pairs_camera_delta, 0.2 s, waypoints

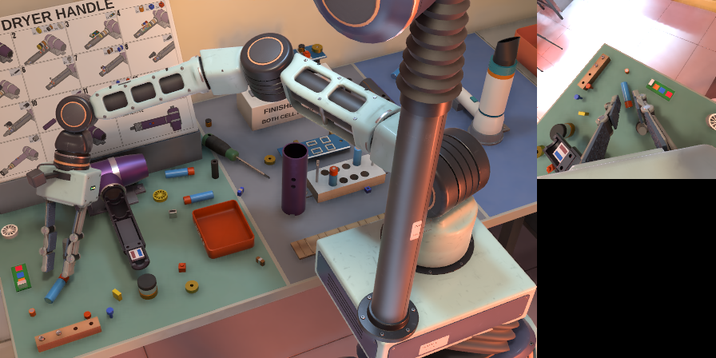R -386 153 1403, -17 97 18, -95 -21 23, 29. Base. Camera 1125, 0 -73 -68

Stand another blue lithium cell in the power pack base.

position x=+0 y=+1 z=+2 rotation rx=+0.1 ry=+0.1 rz=+0.4 | base forward=+0 left=+0 turn_left=+0.0
